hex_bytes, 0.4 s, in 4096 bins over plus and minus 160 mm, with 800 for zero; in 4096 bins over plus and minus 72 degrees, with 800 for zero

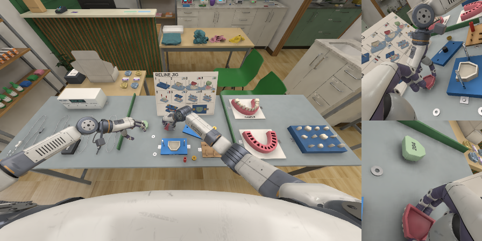R -77 689 444, 0 100 0, -84 0 54, 44, tips 15 17 124, 24 75 126, 6 76 125, -10 40 60, -21 40 55. L -229 564 319, 32 95 2, -76 27 -59, 61, tips 15 -9 124, 23 -84 125, 7 -85 125, -10 -40 66, -21 -39 59. Base. Head 0 54. Camera 712, 0 81 58, 100 0 0

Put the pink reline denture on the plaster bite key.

9516A96A88018009A9B3580080080080080080080080080080180C7E97FD8117E78008008008008008005E6800800800800800800800800800800800800800800800800800800800800
